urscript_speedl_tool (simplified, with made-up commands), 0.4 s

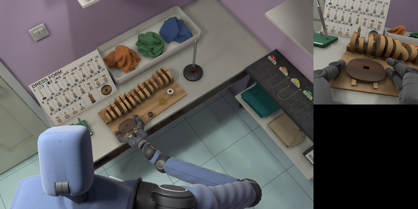R -259 1635 699, -55 38 74, 77 -11 63, 113, tips 0 -69 177, 15 67 179, -15 68 178. Base. Camera 1668, -5 89 45, 100 5 0

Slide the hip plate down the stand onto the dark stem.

speedl(in_tool([-0.010, 0.000, 0.002, 0.00, 0.00, 0.00]), a=5)
rq_move(65)
set_thumb([0.000, 0.000, 0.000])
set_index([0.000, 0.000, 0.000])
set_middle([0.000, 0.000, 0.000])
set_base([0.000, 0.000, 0.000])
